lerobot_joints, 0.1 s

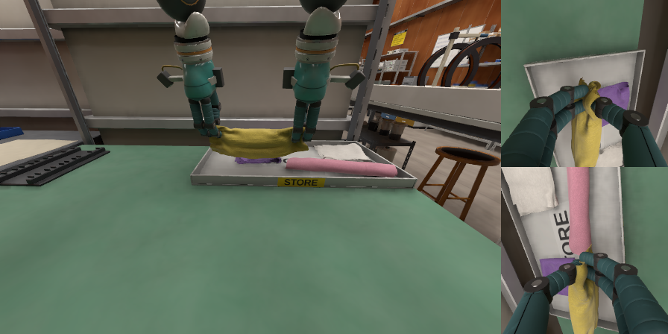R joints 104 44 -95 86 84 -68 -104, 581 -110 104, 33 -6 -94, -93 16 -34, 0, tips 0 -9 146, 12 2 146, -12 4 148. L joints 111 39 -107 75 -79 54 47, 613 85 105, 32 -6 -94, 93 -16 33, 0, tips 0 11 145, 12 -3 146, -12 -2 147. Torso joints 483. Base. Head 0 26. Camera 200 0 210, 90 0 -44, 0 -100 0
{"right_j1.pos": 104.0, "right_j2.pos": 44.2, "right_j3.pos": -94.9, "right_j4.pos": 85.7, "right_j5.pos": 84.4, "right_j6.pos": -67.7, "right_j7.pos": -104.2, "right_grip.pos": 0, "right_thumb_x.pos": 0.0, "right_thumb_y.pos": -8.7, "right_thumb_z.pos": 145.9, "right_index_x.pos": 11.5, "right_index_y.pos": 1.7, "right_index_z.pos": 145.9, "right_middle_x.pos": -11.5, "right_middle_y.pos": 4.3, "right_middle_z.pos": 147.8, "left_j1.pos": 110.6, "left_j2.pos": 39.3, "left_j3.pos": -107.1, "left_j4.pos": 75.4, "left_j5.pos": -79.2, "left_j6.pos": 54.1, "left_j7.pos": 47.2, "left_grip.pos": 0, "left_thumb_x.pos": 0.0, "left_thumb_y.pos": 10.8, "left_thumb_z.pos": 144.9, "left_index_x.pos": 11.5, "left_index_y.pos": -2.8, "left_index_z.pos": 145.7, "left_middle_x.pos": -11.5, "left_middle_y.pos": -2.3, "left_middle_z.pos": 146.7, "t1.pos": 483.1, "forward.pos": 0.0, "left.pos": 0.0, "turn_left.pos": 0.0, "pan.pos": -0.1, "tilt.pos": 25.8}

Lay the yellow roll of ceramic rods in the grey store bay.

{"right_j1.pos": 103.7, "right_j2.pos": 42.9, "right_j3.pos": -95.4, "right_j4.pos": 82.7, "right_j5.pos": 83.7, "right_j6.pos": -66.3, "right_j7.pos": -105.3, "right_grip.pos": 0, "right_thumb_x.pos": 0.0, "right_thumb_y.pos": 16.0, "right_thumb_z.pos": 132.1, "right_index_x.pos": 11.5, "right_index_y.pos": -14.7, "right_index_z.pos": 137.1, "right_middle_x.pos": -11.5, "right_middle_y.pos": -17.3, "right_middle_z.pos": 136.6, "left_j1.pos": 109.4, "left_j2.pos": 38.2, "left_j3.pos": -106.8, "left_j4.pos": 72.4, "left_j5.pos": -79.8, "left_j6.pos": 52.8, "left_j7.pos": 45.8, "left_grip.pos": 0, "left_thumb_x.pos": 0.0, "left_thumb_y.pos": -11.3, "left_thumb_z.pos": 133.2, "left_index_x.pos": 11.5, "left_index_y.pos": 12.7, "left_index_z.pos": 137.0, "left_middle_x.pos": -11.5, "left_middle_y.pos": 16.5, "left_middle_z.pos": 136.6, "t1.pos": 483.4, "forward.pos": -0.1, "left.pos": 0.0, "turn_left.pos": 0.0, "pan.pos": -0.2, "tilt.pos": 25.9}
